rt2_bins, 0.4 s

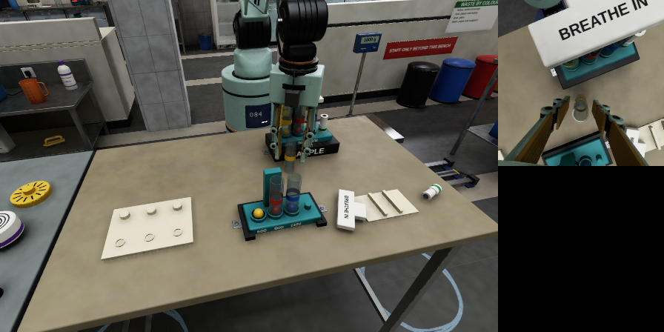R 642 -29 931, 0 0 -100, 50 87 0, 60. Base. Camera 1230 -269 1369, -77 15 -61, 21 98 -2

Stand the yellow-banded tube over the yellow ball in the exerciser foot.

0 128 128 128 128 129 128 215 128 128 128
